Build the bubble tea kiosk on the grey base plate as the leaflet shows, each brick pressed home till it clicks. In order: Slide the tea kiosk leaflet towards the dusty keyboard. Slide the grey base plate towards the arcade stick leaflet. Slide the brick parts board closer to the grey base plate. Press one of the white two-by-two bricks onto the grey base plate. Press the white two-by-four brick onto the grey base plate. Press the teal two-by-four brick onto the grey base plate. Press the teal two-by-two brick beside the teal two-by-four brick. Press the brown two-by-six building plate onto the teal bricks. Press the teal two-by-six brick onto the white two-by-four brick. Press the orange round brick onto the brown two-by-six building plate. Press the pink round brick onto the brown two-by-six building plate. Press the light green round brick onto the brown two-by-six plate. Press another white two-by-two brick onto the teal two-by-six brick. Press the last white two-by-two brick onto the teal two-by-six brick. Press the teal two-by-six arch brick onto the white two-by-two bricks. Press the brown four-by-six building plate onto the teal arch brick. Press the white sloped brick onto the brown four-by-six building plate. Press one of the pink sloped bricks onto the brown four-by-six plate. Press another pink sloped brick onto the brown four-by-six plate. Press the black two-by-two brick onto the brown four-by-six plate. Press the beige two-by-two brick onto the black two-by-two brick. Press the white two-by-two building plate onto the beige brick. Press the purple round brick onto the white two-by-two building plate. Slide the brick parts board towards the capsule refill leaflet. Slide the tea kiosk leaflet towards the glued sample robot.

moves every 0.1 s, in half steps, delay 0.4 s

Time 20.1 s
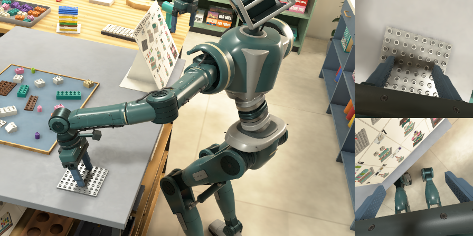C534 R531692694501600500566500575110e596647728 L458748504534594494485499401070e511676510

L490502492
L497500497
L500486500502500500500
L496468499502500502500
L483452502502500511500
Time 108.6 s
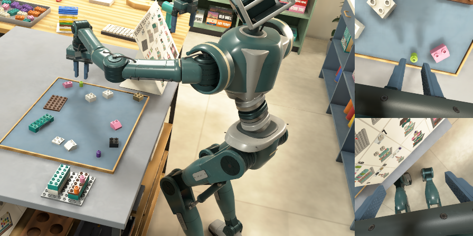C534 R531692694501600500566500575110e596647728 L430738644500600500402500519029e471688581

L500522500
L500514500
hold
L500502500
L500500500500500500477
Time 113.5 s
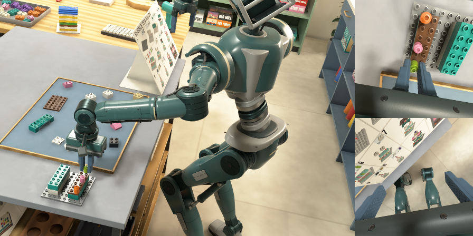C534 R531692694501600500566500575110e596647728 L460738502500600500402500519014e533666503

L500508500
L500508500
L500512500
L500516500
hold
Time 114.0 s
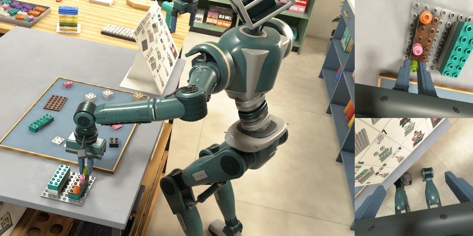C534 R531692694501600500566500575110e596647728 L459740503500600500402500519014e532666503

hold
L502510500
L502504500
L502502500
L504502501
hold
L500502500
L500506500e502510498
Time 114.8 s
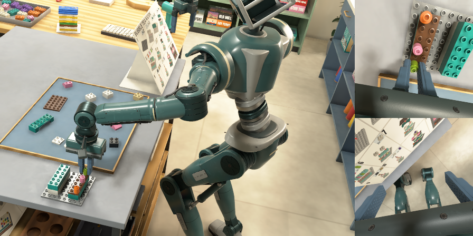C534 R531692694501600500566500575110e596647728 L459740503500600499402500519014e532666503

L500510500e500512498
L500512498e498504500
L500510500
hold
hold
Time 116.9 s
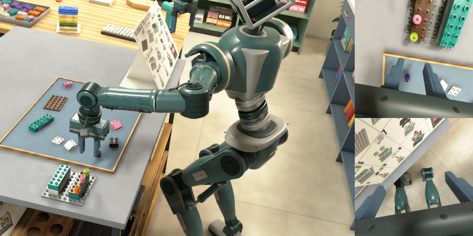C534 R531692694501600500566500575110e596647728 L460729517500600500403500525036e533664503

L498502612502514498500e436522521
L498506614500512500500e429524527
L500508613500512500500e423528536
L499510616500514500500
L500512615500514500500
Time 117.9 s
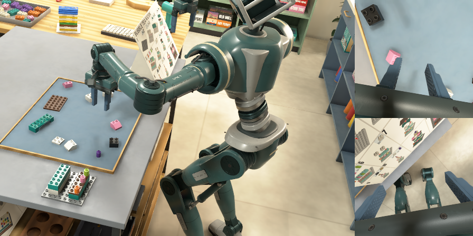C534 R531692694501600500566500575110e596647728 L460728580500600499413500549044e500674517

L500514613500514500500
L500518602500512500500e462524592
L500530574502508502500e478518565
L499538541502506502500e491514533
L501528516
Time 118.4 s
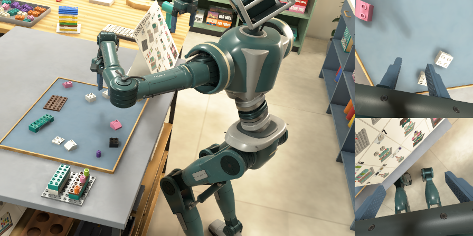C534 R531692694501600500566500575110e596647728 L460732612500600500420501560044e481685541

hold
hold
hold
L500514500
L502530500500498500500
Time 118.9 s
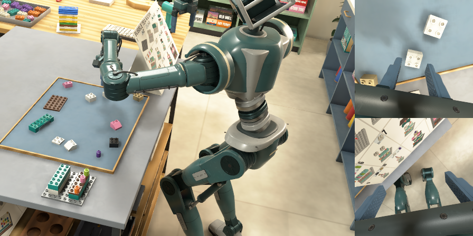C534 R531692694501600500566500575110e596647728 L460739630500600500425500566044e475690556

L502534500
L500530500
L500522498
L500512500
L500504500
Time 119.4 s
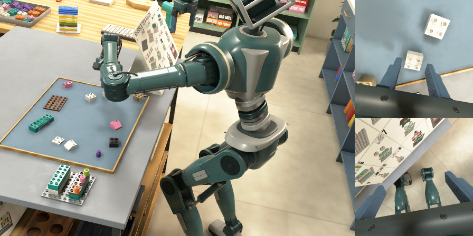C534 R531692694501600500566500575110e596647728 L461742630500600500424500565044e475691556

hold
L500500500500500500475
hold
hold
hold
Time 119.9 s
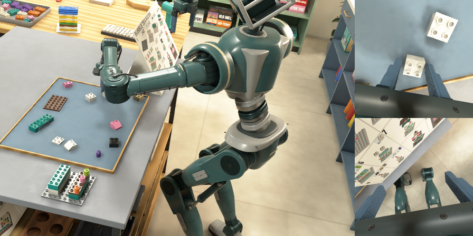C534 R531692694501600500566500575110e596647728 L461747630500600500424500565044e475693556

hold
hold
L500476500
L500452498
L500436490
L497432477500498500500
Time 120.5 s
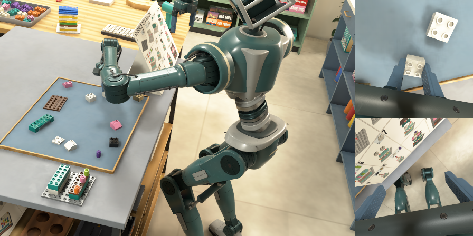C534 R531692694501600500566500575110e596647728 L461747630500600500424500565030e475693556

L490448441500494498500
L484468402500490498500
L482480384500488500500
L482482384500488500500
L484484386500488500500
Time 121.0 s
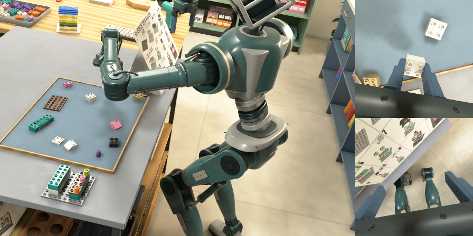C534 R531692694501600500566500575110e596647728 L461734627499600500424500564030e475689554

L484482384498488500500
L482482384498488498500
L482482384500486498500
L482484384500486500500
L484484384500488500500e560478458
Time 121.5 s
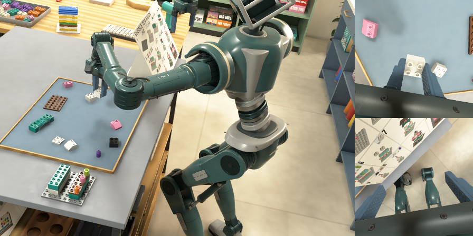C534 R531692694501600500566500575110e596647728 L456728597500600501417499556030e488680529

L482484384500488500500e555488465
L482484386500488500500e549488472
L482488384498488500500
L483492382498488500500
L483496382500488502500
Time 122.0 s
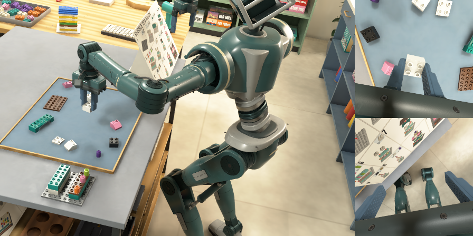C534 R531692694501600500566500575110e596647728 L451723564500600501411500545030e506671513

L483502382500488502500
L482508384498488500500
L482514386498488500500
L482520386498488500500e489508506
L483524388500488502500e478516507
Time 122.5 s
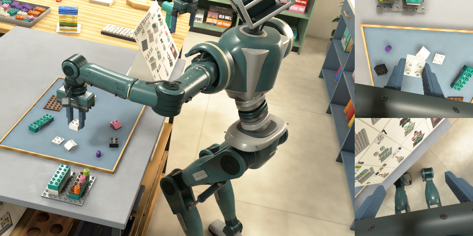C534 R531692694501600500566500575110e596647729 L445720532500600501406500535030e517668508

L484536402500488502500
L488546426498492500500
L491546457498496500500
L495540485
L498524498
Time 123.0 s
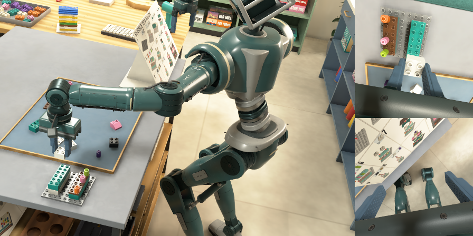C534 R531692694501600500566500575110e596647728 L440724499500600501403500523030e515669508

hold
hold
hold
hold
L500500502
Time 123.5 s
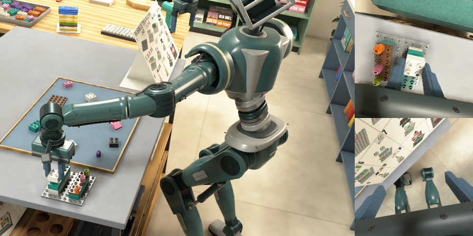C534 R531692694501600500566500575110e596647728 L439734488500600500402500519030e510672511

L499500504
hold
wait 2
L500502500498500500500
L500506500498500498500
L500508500
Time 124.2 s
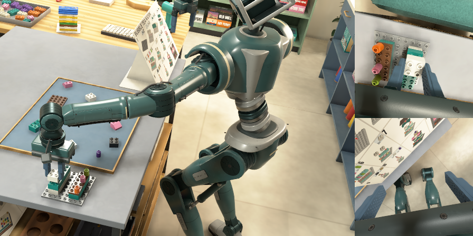C534 R531692694501600500566500575110e596647728 L439735489500600500402500519030e510672511

L500510500
L500510498
L500508500
L500510500
L500512500
L500518500
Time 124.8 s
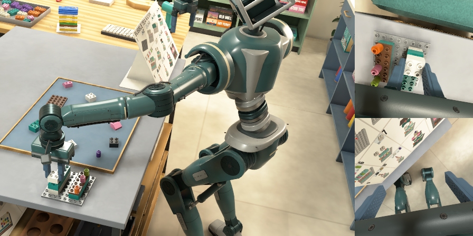C534 R531692694501600500566500575110e596647728 L439736489501600500402501519030e509672511

L500522500
hold
L500518500500500498500
hold
hold
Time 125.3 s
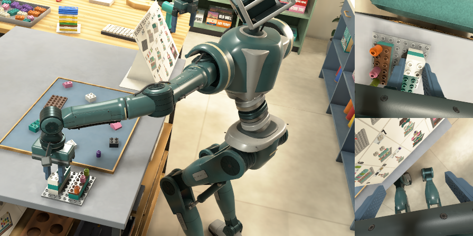C534 R531692694501600500566500575110e596647728 L439738488501600500402501519030e509672511

L500510500
L500504500500500498510
L500502500500500498508
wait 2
L500494500
L500476502
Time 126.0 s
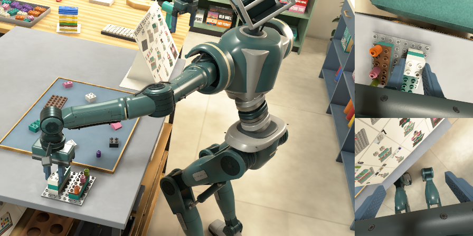C534 R531692694501600500566500575110e596647728 L439738488501600499402501519032e509672511

L501456513500502500500
L504456548500506500500
L504466585500510500505e523490487
L503476607500514500500e519496490
L504486613500516500506e513496495
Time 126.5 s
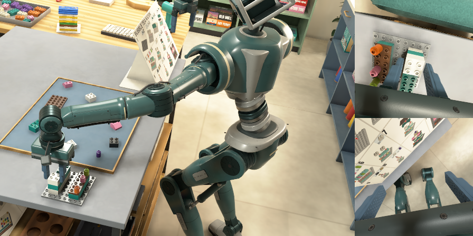C534 R531692694501600500566500575110e596647728 L438736489501600499402501519038e509672511

L504494615500516500500
L503496617502516500500
L505502618502514498500
L505506618500514498500
L503510617500516500500
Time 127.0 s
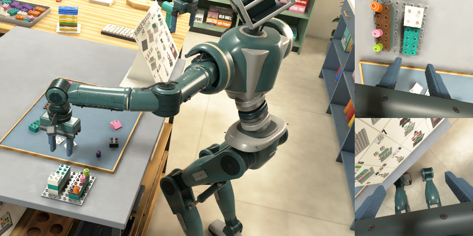C534 R531692694501600500566500575110e596647728 L440727511501600499404501529045e514669509

L503512617502516500500
L503514617502516500500
L504516615500516500500
L504518615500514500500
L504518615502514500500
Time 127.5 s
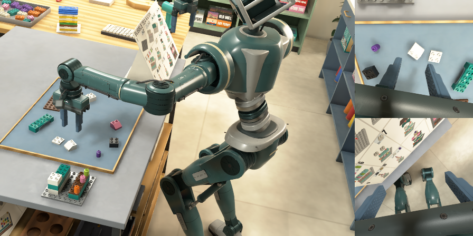C534 R531692694501600500566500575110e596647728 L441728544500600498410501543045e508670512

L505518618502516500500
L504516615500516500500
L504516615500516500500e446530568
L504518613502514500500e451524573
L505516610502514500500e457520575
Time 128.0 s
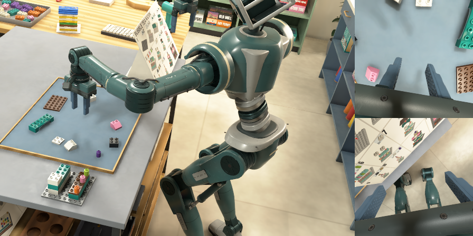C534 R531692694501600500566500575110e596647728 L443732577500600499417501556045e494677522

L505516599500514500500
L502510574500510500500
L500506545500506500500
L500502520
hold
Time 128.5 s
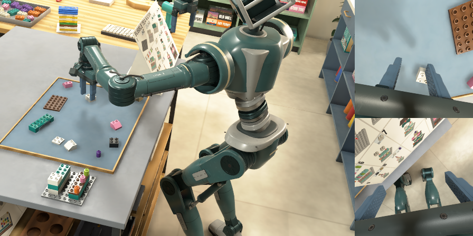C534 R531692694501600500566500575110e596647728 L444737609500600500426500567045e480685542

hold
hold
hold
hold
L500500498
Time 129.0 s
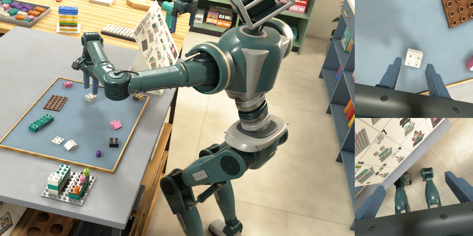C534 R531692694501600500566500575110e596647728 L445739620500600499430501571045e476687552

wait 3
L502516500
L502530500
L500534500
L498530500
L500524498
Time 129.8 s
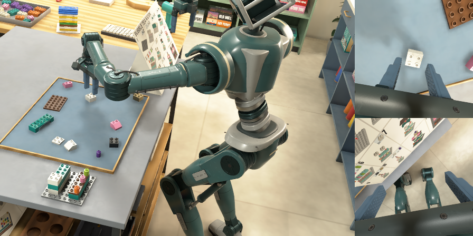C534 R531692694501600500566500575110e596647728 L445738620500600500430500571045e476687552

L500514500
L500506500
hold
hold
L500500500500500500474
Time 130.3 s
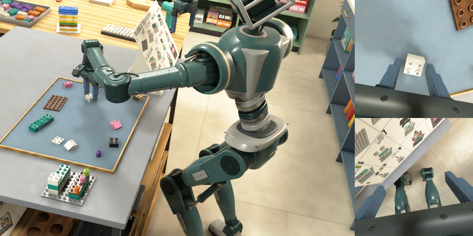C534 R531692694501600500566500575110e596647728 L445746620500600500430501571045e476690552

hold
hold
hold
hold
hold
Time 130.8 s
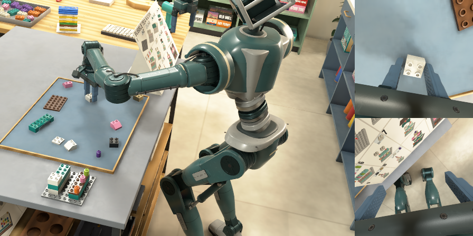C534 R531692694501600500566500575110e596647728 L445747620500600500430500571035e476690552

L500476498
L500454492500498500500
L500450461502494500500
L500460426500490500500
L497470401500486500500
L497480391500484500500
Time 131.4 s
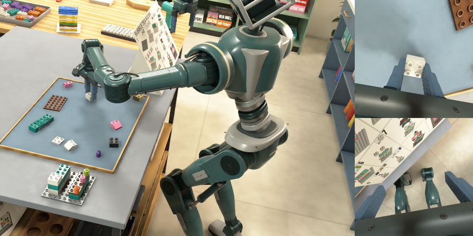C534 R531692694501600500566500575110e596647728 L445744619500600500430500571030e476689552

L498484387500482500500
L498486387500482498500
L498484387500484498500
L498484387500484500500
L498484385498482500500
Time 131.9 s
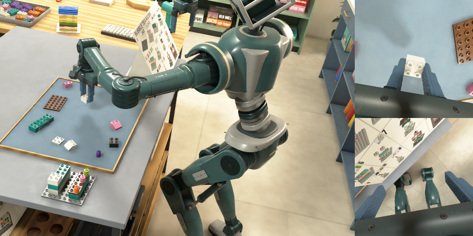C534 R531692694501600500566500575110e596647728 L444735596499600500421499562030e484683535

L498486387498482500500
L498488387500484500500e553484462
L500490385500484500500e552484468
L498494385500482500500e542484476
L498498387498482500500
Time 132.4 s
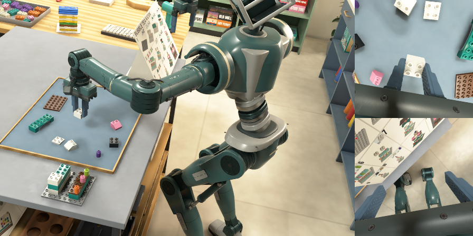C534 R531692694501600500566500575110e596647728 L443730564500600500412500548030e500674517

L498502387500484500500
L498508387500484500500
L498512387500484500500
L498516395498484502500
L499522418498488502500
